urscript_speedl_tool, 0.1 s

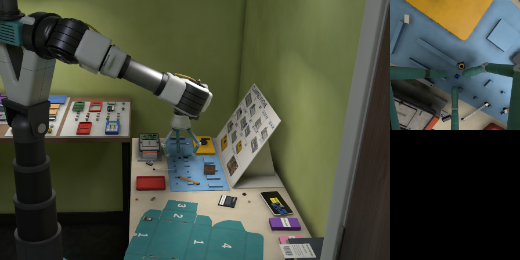R -26 882 1746, 0 100 0, 16 0 -99, 34, tips 0 -23 168, 20 12 168, -20 12 168. Base. Camera 1677, 2 39 92, 100 -4 0

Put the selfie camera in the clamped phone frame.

speedl(in_tool([0.001, 0.000, 0.017, 0.00, 0.00, 0.00]), a=5)
rq_move(218)
set_thumb([0.000, 0.025, 0.000])
set_index([-0.019, -0.009, 0.000])
set_middle([0.025, -0.010, 0.001])
set_base([0.000, 0.000, 0.00])
